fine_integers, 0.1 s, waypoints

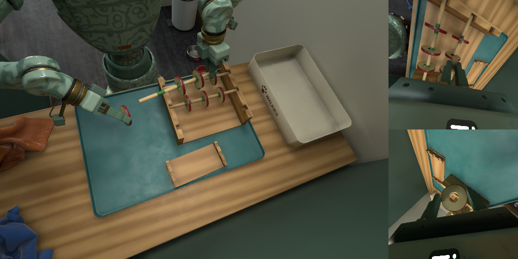R 572 -69 973, 36 61 -71, -66 -37 -66, 62. L 501 252 988, 26 4 -97, 95 16 26, 10. Base. Camera 843 -2 1527, -28 22 -93, 34 93 12
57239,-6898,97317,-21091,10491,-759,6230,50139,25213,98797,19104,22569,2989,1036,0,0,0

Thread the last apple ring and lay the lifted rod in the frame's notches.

55331,-4966,98617,-19154,11019,1128,6039,50138,25195,98815,19092,22561,2975,49,3,-8,5
